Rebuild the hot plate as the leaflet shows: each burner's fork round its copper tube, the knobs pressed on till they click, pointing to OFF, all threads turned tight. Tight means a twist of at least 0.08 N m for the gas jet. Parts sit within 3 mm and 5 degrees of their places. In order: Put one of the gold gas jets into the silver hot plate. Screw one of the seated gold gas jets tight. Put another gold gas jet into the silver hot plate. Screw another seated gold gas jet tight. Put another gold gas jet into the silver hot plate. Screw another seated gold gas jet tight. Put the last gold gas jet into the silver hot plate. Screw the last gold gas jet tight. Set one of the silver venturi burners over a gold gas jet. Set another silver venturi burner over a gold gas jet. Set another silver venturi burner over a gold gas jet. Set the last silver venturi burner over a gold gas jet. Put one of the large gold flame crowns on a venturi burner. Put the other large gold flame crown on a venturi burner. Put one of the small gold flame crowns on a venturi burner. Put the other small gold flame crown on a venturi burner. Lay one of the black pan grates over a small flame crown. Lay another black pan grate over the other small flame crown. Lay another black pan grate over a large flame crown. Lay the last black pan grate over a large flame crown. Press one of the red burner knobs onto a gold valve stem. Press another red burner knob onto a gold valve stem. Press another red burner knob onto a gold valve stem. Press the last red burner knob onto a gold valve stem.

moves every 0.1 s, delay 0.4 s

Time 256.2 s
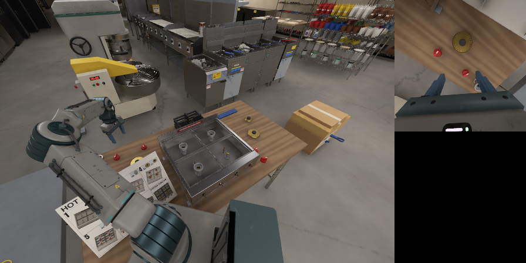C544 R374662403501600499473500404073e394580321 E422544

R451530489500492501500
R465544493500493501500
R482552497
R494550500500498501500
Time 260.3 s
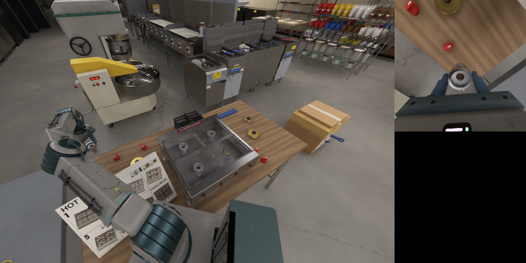C544 R344666396499600502482502402055e389592321 E422544

R569500501500514499500
R568501501500513499500
R568501501500513499500e511482501
R568500501500512499500e512485505
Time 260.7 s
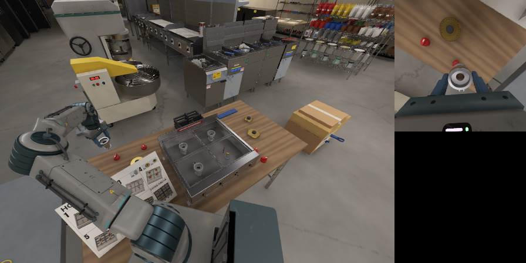C544 R370662396500600503463503407055e391576313 E422544

R568500501499511499500e513486509
R568500501499511499500e515487513
R568500501499511500500e517489516
R568500502499510500500
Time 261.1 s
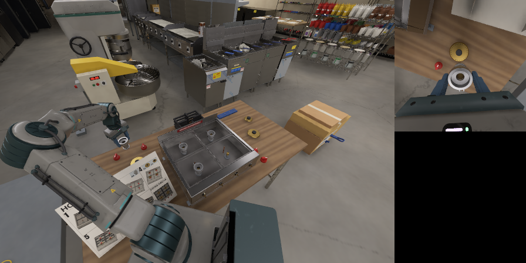C544 R397662396501600503447503415055e396568313 E422544

R568499501499509500500
R568499501499508499500
R568500501500508499500
R568500501500508500500
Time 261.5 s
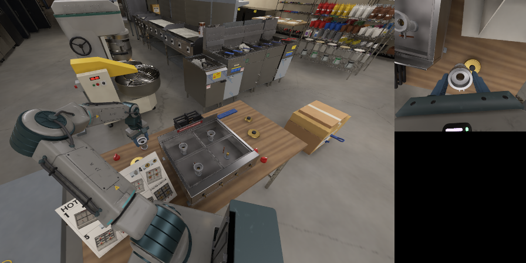C544 R424662396502600501435502424055e403564319 E422544

R567499501499507500500
R568499501499507500500e528501528
R567500501499506500500e530503528
R567500500500506500500e533504528
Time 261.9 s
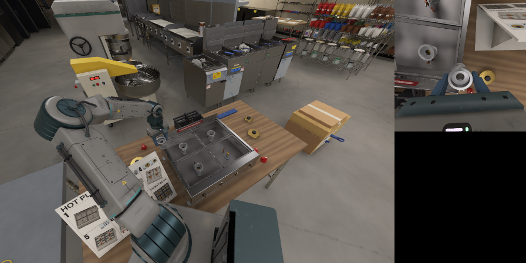C544 R451662396502600500427502432055e413560328 E422544

R568500501500505500500e536504528
R568499501500505500500e539505527
R568500501500504500500e542506526
R567500501501503500500e543508524
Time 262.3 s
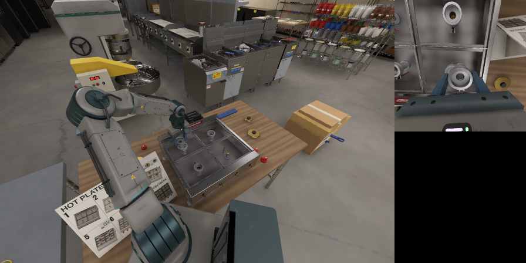C544 R479662396501600499421500438055e425561339 E422544

R567500501501503500500e544510523
R567499501501503500500
R568500501501503500500
R568503500
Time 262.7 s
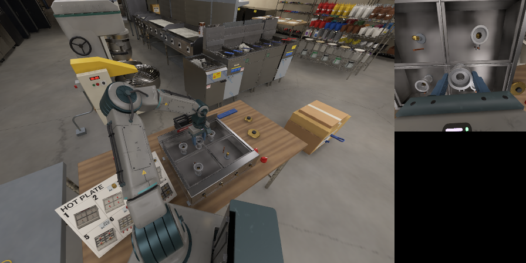C544 R506663396501600498418500443055e442563350 E422544

R564508501501501499500
R545523501501501499500
R524534501
R507527500
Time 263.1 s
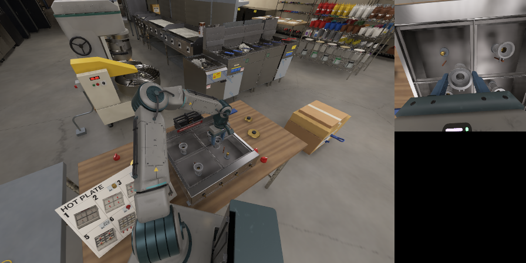C544 R533663396500600499416500446055e462568358 E422544

R502511500
hold
hold
hold
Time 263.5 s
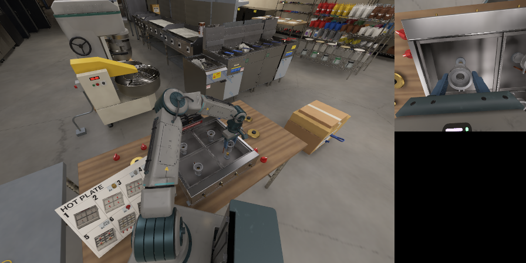C544 R546674395501600500415501447055e473576362 E422544

R498504498
R497510496e498505502
R497515496501500501500e499507503
R499516498
R500517500
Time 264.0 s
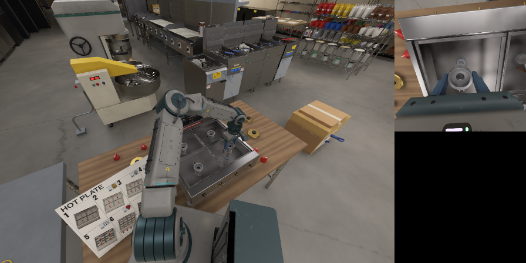C544 R546674396501600500415501447055e473577362 E422544

R500517500
R500514500
R500511500
R499509500
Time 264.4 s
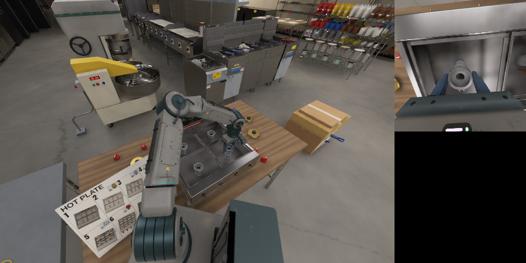C544 R545680394500600501415501447055e473580364 E422544

R499508500
hold
R500503499
hold
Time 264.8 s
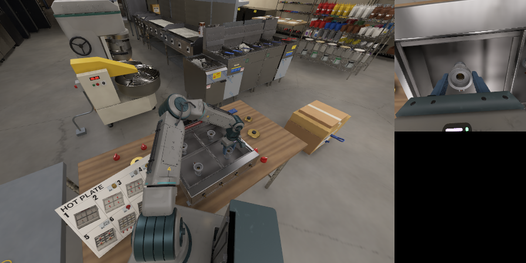C544 R545686395500600501415501447055e474583365 E422544

hold
R500503499499500500518
hold
hold
hold
